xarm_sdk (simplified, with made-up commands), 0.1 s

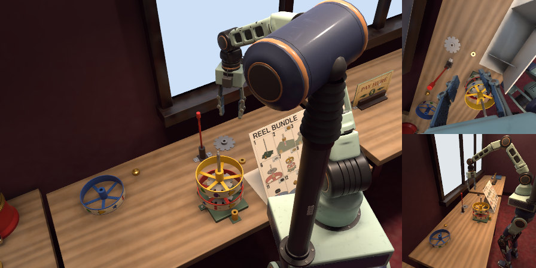R 504 196 278, -8 3 -100, -48 -88 1, 58. Base. Camera -551 376 1166, 73 -4 -68, -13 -99 -7
arm.set_servo_cartesian([504.4, 195.6, 278.0, 179.5, 4.8, -28.4])
arm.set_gripper_position(360)
base.move(0.0, 0.0, 0.0)

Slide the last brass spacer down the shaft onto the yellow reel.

arm.set_servo_cartesian([520.8, 190.4, 240.0, 180.1, 9.0, -20.9])
base.move(0.0, -0.1, 0.0)
